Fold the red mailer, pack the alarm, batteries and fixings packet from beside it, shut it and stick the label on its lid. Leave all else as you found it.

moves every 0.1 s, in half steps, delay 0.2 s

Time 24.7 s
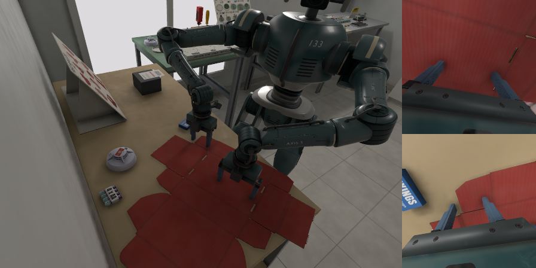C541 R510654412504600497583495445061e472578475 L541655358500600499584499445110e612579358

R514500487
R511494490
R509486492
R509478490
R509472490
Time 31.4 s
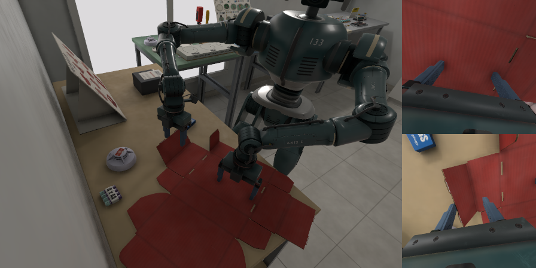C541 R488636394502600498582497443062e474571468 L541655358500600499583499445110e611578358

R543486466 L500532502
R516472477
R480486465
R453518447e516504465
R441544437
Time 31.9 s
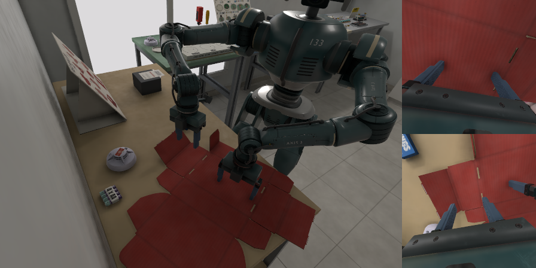C541 R497631387504600497583495444061e476570461 L541655358500600499583499445110e611578358

R443550437
R453558449
R465564461
R477570473
R489568482
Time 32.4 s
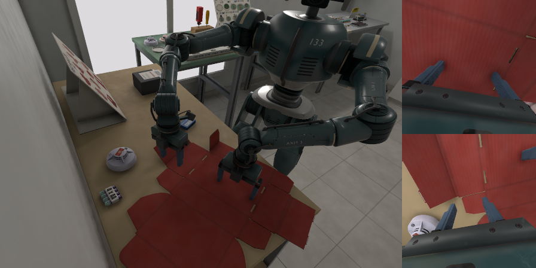C541 R483644372505600497583494444061e484577448 L541655358500600499583499445110e611578358

R496556488
R501540492
R507522491
R514516487
R522516484
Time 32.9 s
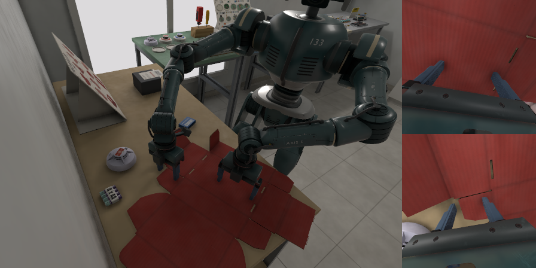C541 R482654370503600497582495444061e488583444 L541655358500600499583499445110e611578358

R523514482
R520510487
R514504489
R514496489e500490498
R514486489
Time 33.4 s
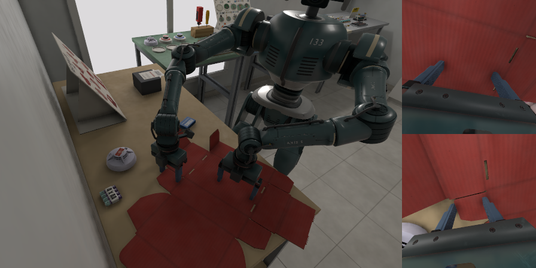C541 R484654368503600497582496443061e489583443 L541655358500600499583499445110e612578358

R514476489
R518468487
R524464484
R529458479
R540458471
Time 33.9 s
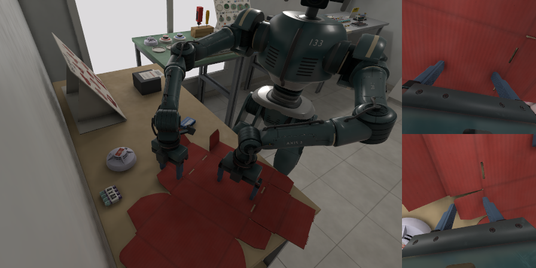C541 R485647367502600497582496443062e488579442 L541655358500600499584499445110e612578358

R551462465
R562472457
R569486452496498490500
R571508450491500481500e527508477
R565530453486500474500e518524487
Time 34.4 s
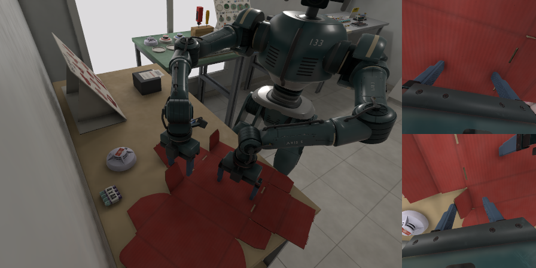C541 R496635360503600497582495444061e493574436 L541655358500600499584499445110e611579358

R552552461483500472500e510538496
R540568471483500472500
R527572479488500478500
R522556484491500485500
R512536490
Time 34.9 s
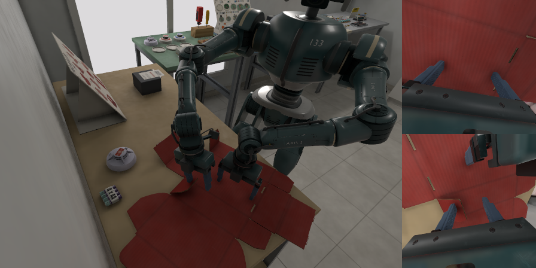C541 R509645351523596484579472446061e497582434 L541655358500600499584499445110e612578358

R499512496500500500500
R481490507508500511500
R459472521513500520500
R440464530516500524500
R434472531516500524500
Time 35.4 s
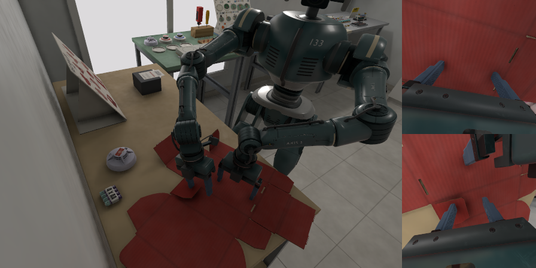C541 R508647352520597486580475445061e498584434 L541655358500600499584499445110e611578358

R455486520513500514500
R483496505
hold
hold
hold
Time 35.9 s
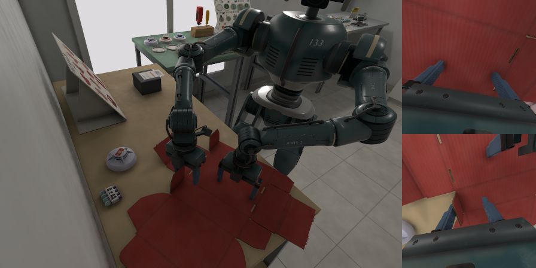C541 R498641357507600495582491444061e496578434 L541655358500600499584499445110e611578358

R511492514500498502540e480484515 L508514497502500502460
R526484532503498504540 L514494489504502501460
R548482547505500507540 L528470471505502503460e534478482
R573492547505500507536 L533448454503500506462
R585514536505500507500 L538456435
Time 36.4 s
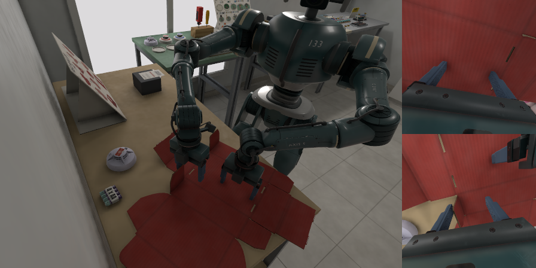C541 R502640361506600496583493444078e492575437 L542654357501600501583500444094e613578357

R583540525505500507500 L538478423503500504500
R565554513 L540490414
R542550507 L540492414502500502500
R519530503 L532498414500500502500
L524510415501500504500e502508500
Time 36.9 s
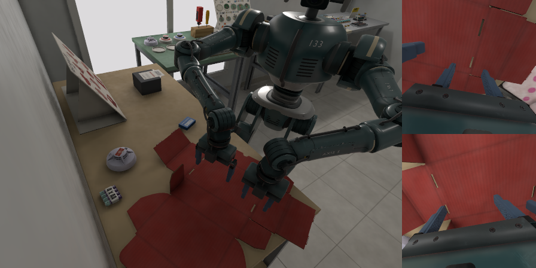C541 R521648369500600500583500444110e493578437 L554645336497600503583504445060e626574353

L512518429e487510504
L502522449
L498516476
L499508492
hold
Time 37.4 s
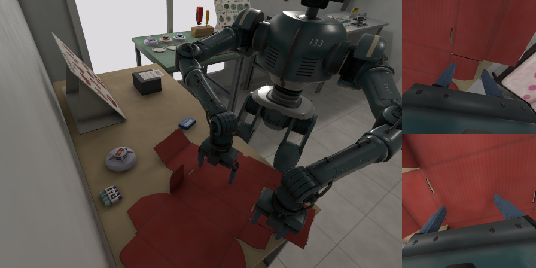C541 R522649369500600500583500444110e493578437 L557649320496600504583506445060e623577354

hold
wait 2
R500500502
hold
R500500502
hold
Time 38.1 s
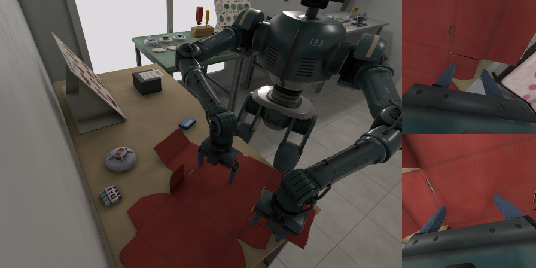C541 R522649369500600500583500444110e493578437 L557649320496600503583505445060e623577354

hold
R500512500 L500514498
R500526500 L500528498500502500500
R500532500 L500534500
R500528498 L496528503
R502526500 L491516506
R502530500e506508497 L486508511
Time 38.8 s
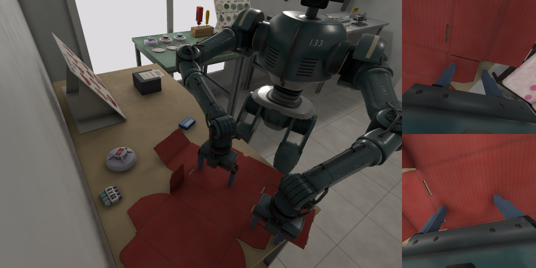C541 R522653369500600500583500444110e494580437 L557654320496600503583505444060e622579354

R502532502 L482506511
L480504512
L485502507
L487496506
L487488506
